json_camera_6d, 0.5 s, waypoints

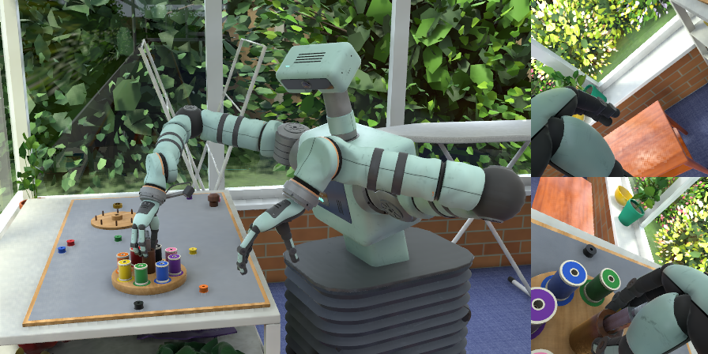R -278 172 1505, 4 97 24, -45 23 -86, 23, tips 13 20 105, 20 56 106, 5 55 105. L 6 147 1102, 0 97 25, 92 -10 39, 81, tips 13 10 103, 18 -89 104, 3 -90 105. Base. Camera 634, 0 -97 -25
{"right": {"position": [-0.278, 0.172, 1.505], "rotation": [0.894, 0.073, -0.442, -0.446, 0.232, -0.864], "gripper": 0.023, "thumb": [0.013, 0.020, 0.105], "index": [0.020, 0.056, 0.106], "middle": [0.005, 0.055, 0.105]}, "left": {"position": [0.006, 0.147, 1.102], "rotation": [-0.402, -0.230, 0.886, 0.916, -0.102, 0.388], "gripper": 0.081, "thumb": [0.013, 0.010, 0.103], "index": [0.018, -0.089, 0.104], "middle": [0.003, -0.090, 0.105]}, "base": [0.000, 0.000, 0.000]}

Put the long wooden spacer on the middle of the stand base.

{"right": {"position": [-0.278, 0.165, 1.503], "rotation": [0.894, 0.073, -0.442, -0.446, 0.232, -0.864], "gripper": 0.037, "thumb": [0.013, 0.011, 0.105], "index": [0.020, 0.067, 0.106], "middle": [0.005, 0.065, 0.105]}, "left": {"position": [0.005, 0.147, 1.102], "rotation": [-0.402, -0.235, 0.885, 0.916, -0.102, 0.389], "gripper": 0.081, "thumb": [0.013, 0.010, 0.103], "index": [0.018, -0.089, 0.104], "middle": [0.003, -0.090, 0.105]}, "base": [0.000, 0.000, 0.000]}
